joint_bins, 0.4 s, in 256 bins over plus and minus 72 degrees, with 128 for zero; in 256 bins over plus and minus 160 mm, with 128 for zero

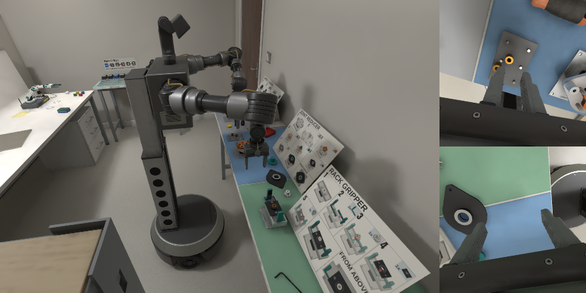R joints 100 42 -125 122 -62 -8 -105, 421 -295 118, 0 0 -100, -100 -2 0, 81. L joints 95 22 -122 120 -61 -11 13, 415 177 95, 0 0 -100, 16 -99 0, 25. Torso joints 795. Base. Camera 167 -1154 818, 8 83 -55, 99 -12 -4

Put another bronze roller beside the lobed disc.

129 128 128 129 128 128 129 189 126 129 127 128 129 126 125 57 126 128 128 128
